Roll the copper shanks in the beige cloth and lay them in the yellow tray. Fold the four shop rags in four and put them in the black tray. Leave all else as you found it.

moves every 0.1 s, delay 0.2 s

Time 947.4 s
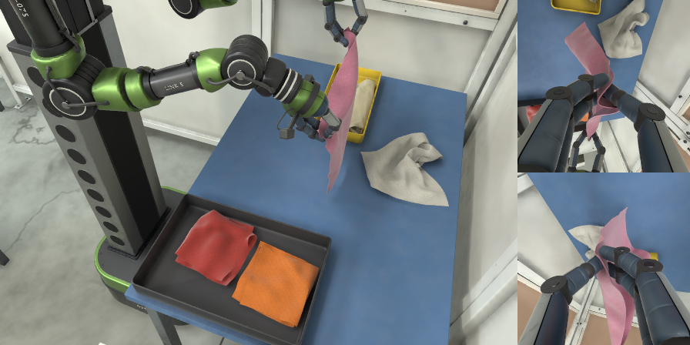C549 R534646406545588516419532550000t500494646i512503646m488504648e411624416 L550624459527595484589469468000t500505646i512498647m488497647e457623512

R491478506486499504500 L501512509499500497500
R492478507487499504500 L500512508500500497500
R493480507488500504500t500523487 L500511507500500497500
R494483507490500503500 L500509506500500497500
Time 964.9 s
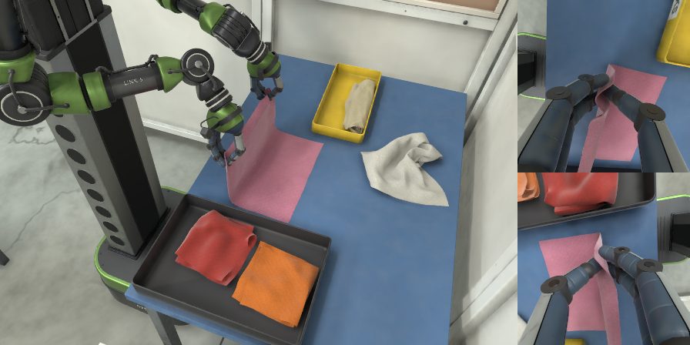C549 R481686423496598481410505543000t500494646i512503646m488504648e387623410 L508686485509598515596495474000t500505646i512498647m488497647e424619539

R524509490505500509500 L525509490502500511500
R523510490505500510500 L525510490503500511500
R523511489505500510500 L524511490503500510500
R522513490504500510500 L523513490503500510500
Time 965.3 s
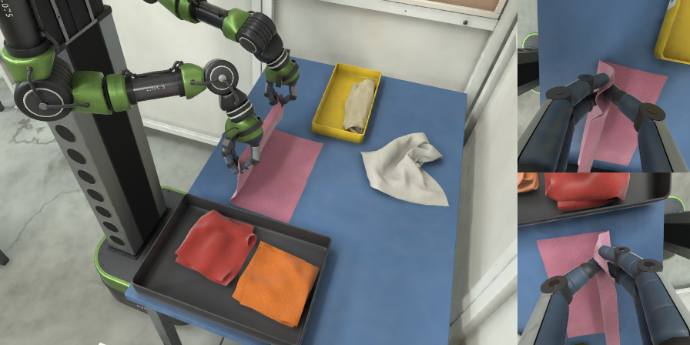C549 R489689419486598487410493542000t500494646i512503646m488504648e397624415 L516689481497598517596508473000t500505646i512498647m488497647e433623528

R522514490504500509500 L523514490503500510500
R521515490504500509500 L522515490503500510500
R521516490504500508500 L522516490502500509500
R521517491504500508500 L521517491502500508500
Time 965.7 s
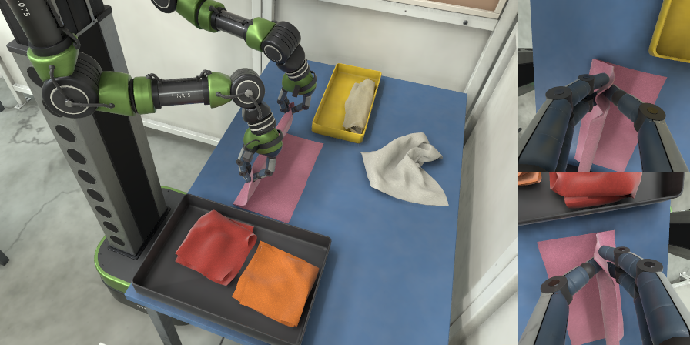C549 R497693416475596493411480541000t500494646i512503646m488504648e410624417 L524693478485597521594520474000t500505646i512498647m488497647e445624519

R521518491503500507500 L521518491502500508500
R520520491503500507500 L520520492502500508500
R519521491503500507500 L520521492502500508500
R517523492504500507500 L518522492502500507500
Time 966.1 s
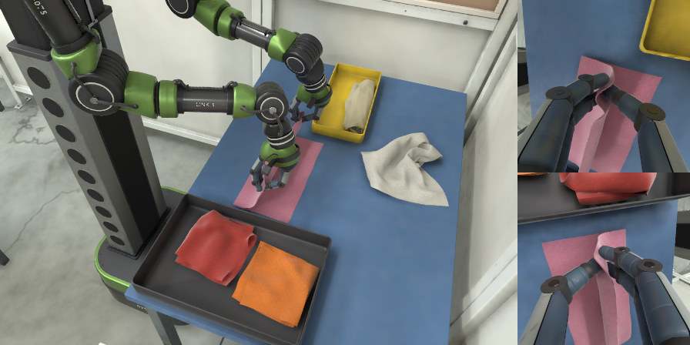C549 R504699413466594497414470540000t500494646i512503646m488504648e423622417 L531699475475594523592530474000t500505646i512498647m488497647e457623511

R516523493503500507500 L517523493502500506500
R514525493503500506500 L515524494502500506500
R513525494503500505500 L513524494502500506500
R510522495502500504500 L510521495
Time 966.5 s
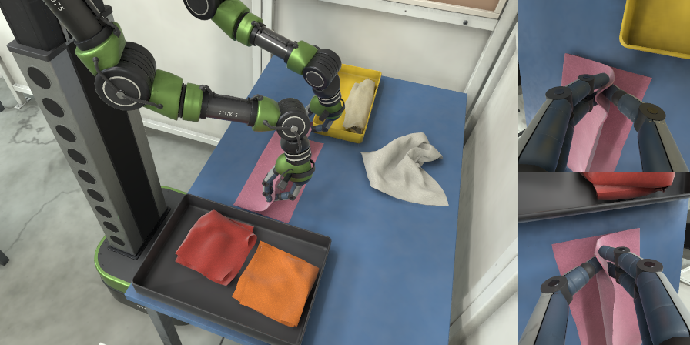C549 R510706410458591501417461539000t500494646i512503646m488504648e438618417 L538706472467591526589539475000t500505646i512498647m488497647e470620504

R507516497502500503500 L507517497501500503500
R503509498 L503510499
R500504499 L501504500
hold
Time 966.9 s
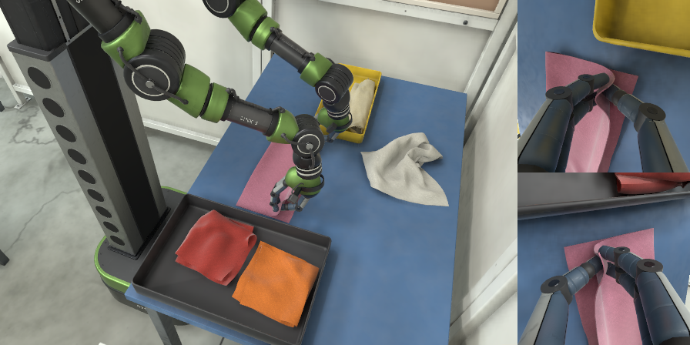C549 R514714409452588503419455538000t500494646i512503646m488504648e453611415 L542714470462588528586545476000t500505646i512498647m488497647e482615497

hold
hold
hold
R499499500
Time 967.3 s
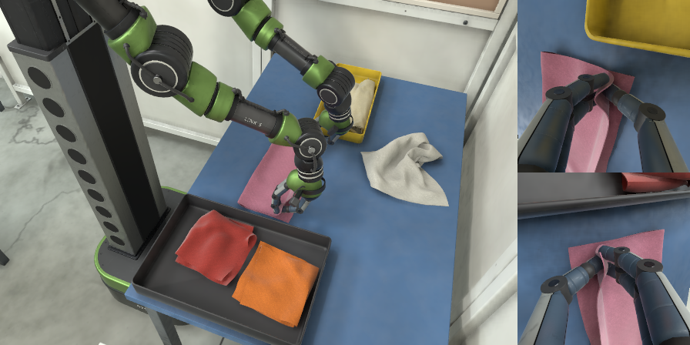C549 R514715408452588504419454537000t500494646i512503646m488504648e455609415 L542715470461588528586545476000t500505646i512498647m488497647e484614496

hold
hold
hold
hold
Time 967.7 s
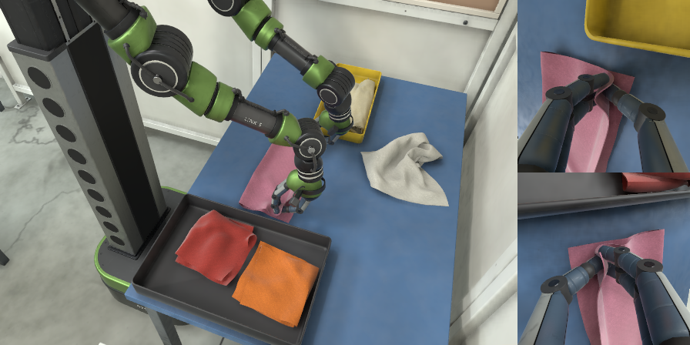C549 R514715408452588504419454537000t500494646i512503646m488504648e455609415 L542715470461588528586545476000t500505646i512498647m488497647e484613496

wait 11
R499499500t500519489i500486492m500482490 Lt500480488i500515492m500516491
Rt500507495i500497497m500495495 Lt500493495i500503497m500504496
R500499499t500494499i500509500m500508499 Lt500507499i500491499m500490499
R501499499t500490500i500512500m500511499 Lt500511500i500488500m500489500
Rt500488501i500513501m500511500 Lt500512500i500487500m500487500
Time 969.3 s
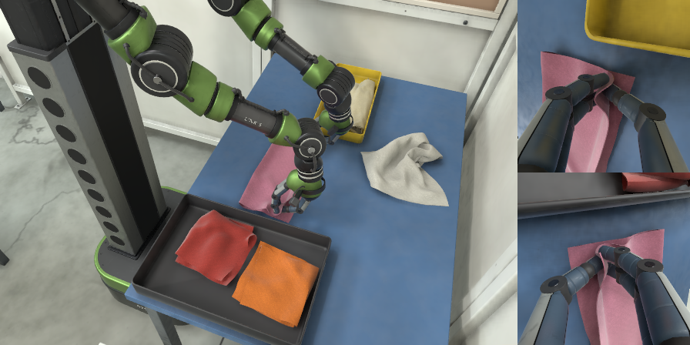C549 R514715408452588504419454537000t500494645i512503646m488505648e455609415 L542715470461588528586545476000t500506646i512497647m488497647e484613496

Rt500493501i500507501m500506500 Lt500507501i500492501m500492501
R500499499 Lt500502500i500497500m500497500
R501498499t500501500
Ri500499500 Lm500501500
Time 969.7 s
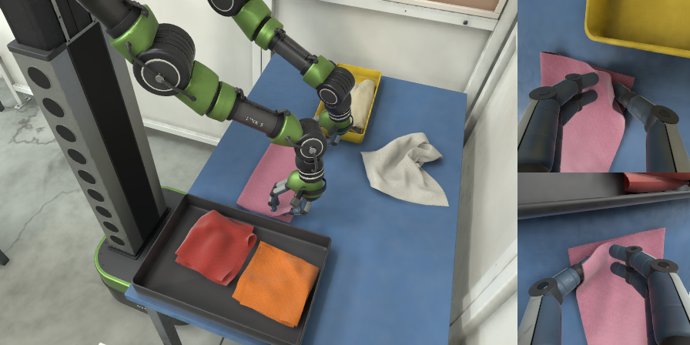C549 R515715408452588504419454537015t500483645i512516647m488515647e456608415 L542715470461588528586545476015t500517645i512485646m488485647e484613496

hold
hold
hold
R498500501499500497500 L498499500498500498500
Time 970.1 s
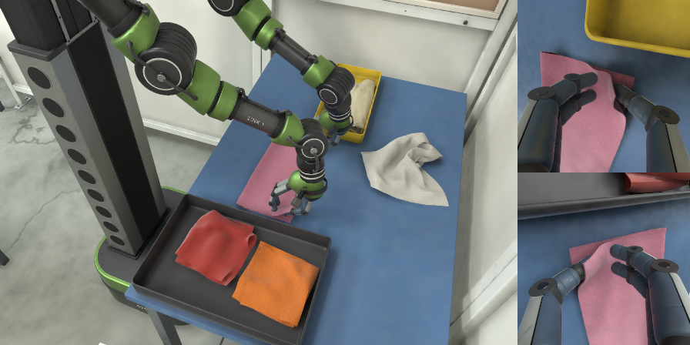C549 R515715408452588504419454538014t500484645i512515647m488516647e457608415 L542715470461588528586545476015t500517645i512485646m488485647e484613496

R498499501498500494500 L498499500497500495500
R497499501498500490500 L497500501496500491500
R496498501497499487500 L497499501494500488500
R495499501497499485500 L497499501493500486500
R496499500496499484500 L497499501493500485500
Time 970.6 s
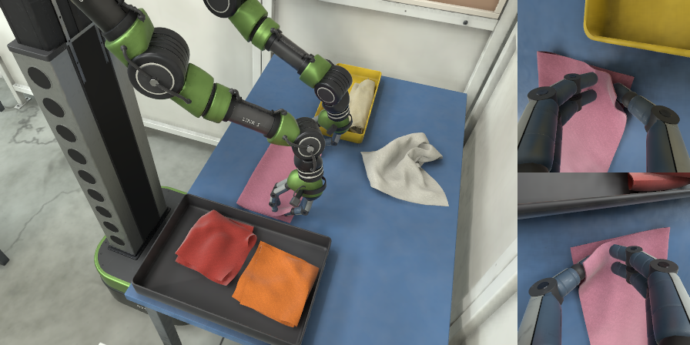C549 R516715408457590502417459538014t500484645i512515647m488516647e451611415 L542715470465590526588541475015t500517645i512485646m488485647e480616499

R497499500496500484500 L498499501493499485500
R497499500496500484500 L497499501493499485500
R497499501496500484500 L498499501493500485500
R497500501496500484500 L497499501493500485500
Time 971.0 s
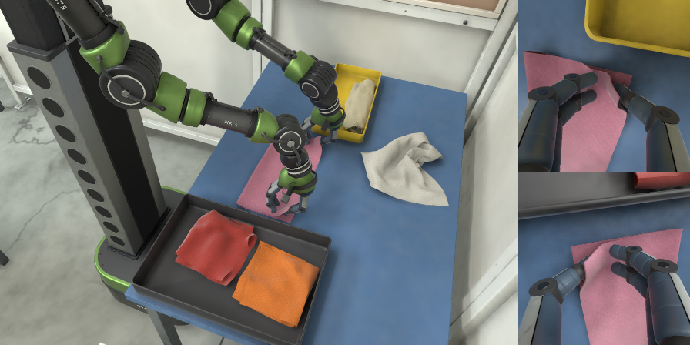C549 R515715408473596498411475539014t500484645i512515647m488516647e437618416 L542715470480596518593525473015t500517645i512484646m488485647e469620505

R497500501496500484500 L497500501493500485500
R497500501496500483500 L497500501493500485500
R497500501496499483500 L497500501493500485500
R497500501496499484500 L498500501493500485500
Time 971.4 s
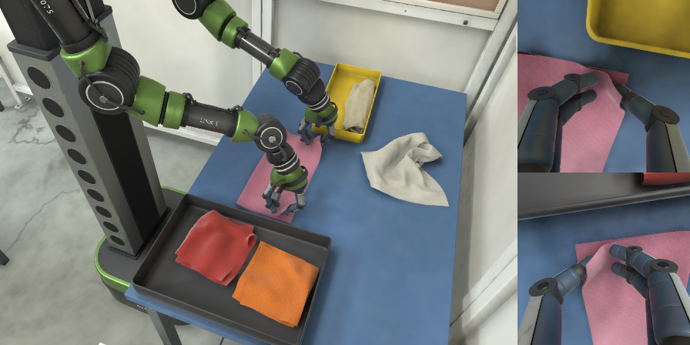C549 R515715408490599494408493540014t500484645i512515647m488516647e426622417 L542715470496599510596507472015t500517645i512484646m488485647e459623510

R497500501497499486500 L498500501494500487500
R498500501498500489500 L498500501495500490500
R498500500499500493500 L498500500
R499500500 L499500500498500497500
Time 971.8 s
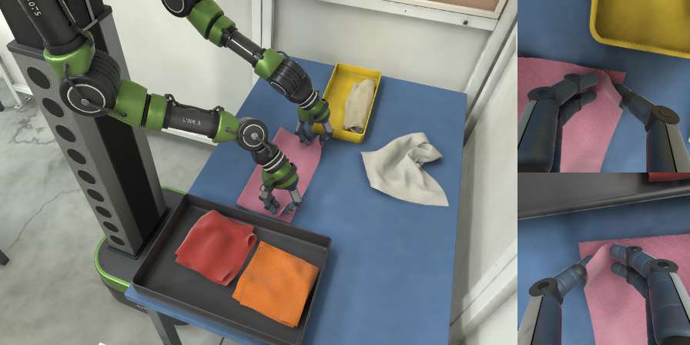C549 R515715408508599489409511539014t500484645i512515647m488516647e417623417 L542715470512599503595489472015t500517645i512484646m488485647e452624515

hold
hold
hold
hold
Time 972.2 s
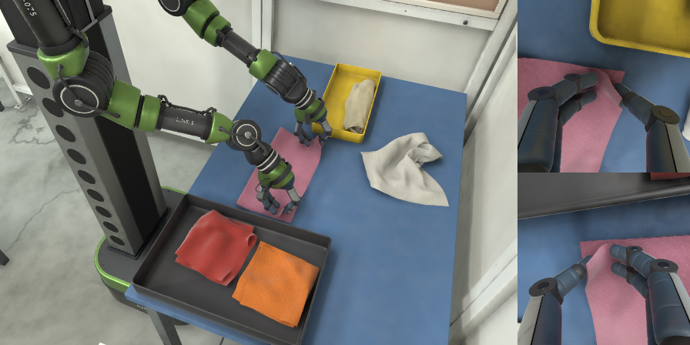C549 R515715408514598488409517539014t500484645i512515647m488516647e414624417 L541716470517598500595483473015t500517645i512484646m488485647e450624516

R500499500499500498500t500491500i500509500m500508500 L499499500500500497500t500509500i500491500m500491500
R501500499498500496500t500483500i500517500m500516500 L500499500500499495500t500517500i500483500m500483500
R502500499m500515500 L501499500t500515500
R502499499 L502499500
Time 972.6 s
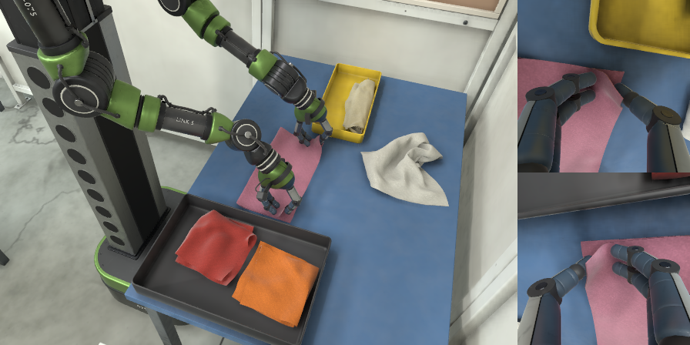C549 R515715408515598488410518539022t500480645i512519647m488519647e414624417 L542715470519598500594482473023t500521645i512480646m488481647e450624516

R502499499i500505500m500506500 L503499499m500494500
R503499498i500504500m500505500 L503499499m500495500
R503499498t500499500 L503499499
R503499498 L503499499m500497500
